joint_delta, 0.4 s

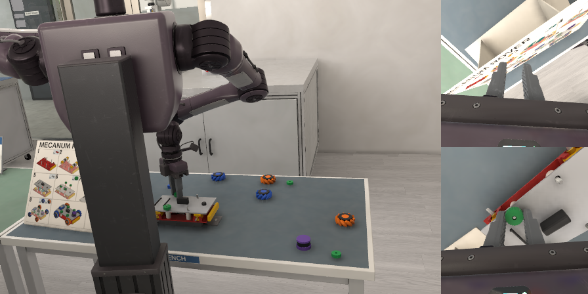R joints 59 22 -98 97 -72 -31 31, 335 -37 877, 0 0 -100, -75 -66 0, 24. L joints 127 66 -125 128 -80 10 92, 373 274 1132, 0 0 -100, -84 -54 0, 22. Torso joints 885. Base. Camera -988 -319 1482, 94 8 -32, 6 -99 -9

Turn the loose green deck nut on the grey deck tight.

R477501524489486482973476 L499499499500501499501500 T501 B500500500
